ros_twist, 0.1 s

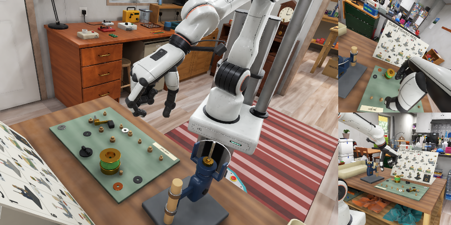R 520 -137 162, 4 6 -100, 85 -53 0, 39, tips 22 20 176, 24 98 157, 9 62 106, -14 57 94, -30 55 85. Base. Camera 1015 96 520, -79 -30 -53, -43 89 15

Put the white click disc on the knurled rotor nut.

twist: {linear: {x: -0.077, y: -0.184, z: -0.104}, angular: {x: 0.05, y: -0.04, z: 0.16}}
gripper: {position: 0.026}
thumb: {thumb_x: 0.012, thumb_y: 0.050, thumb_z: -0.087}
index: {index_x: 0.000, index_y: 0.000, index_z: 0.000}
middle: {middle_x: 0.000, middle_y: 0.000, middle_z: 0.000}
ring: {ring_x: 0.000, ring_y: 0.000, ring_z: 0.000}
little: {little_x: 0.000, little_y: 0.000, little_z: 0.000}
cmd_vel: {linear: {x: 0.000, y: 0.000}, angular: {z: 0.00}}
